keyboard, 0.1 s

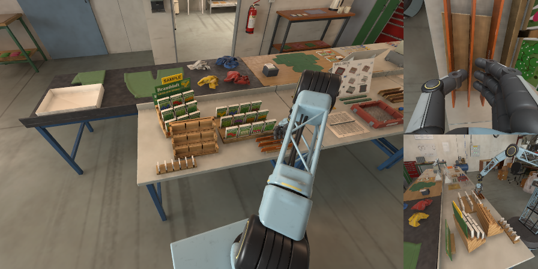R 541 925 827, -2 100 8, -20 -9 98, 13, tips 0 -19 175, 30 17 178, 0 17 178, -30 17 178. Base. Camera 982, 0 73 68, 100 0 0

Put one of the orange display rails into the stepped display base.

> d1 f2 z2
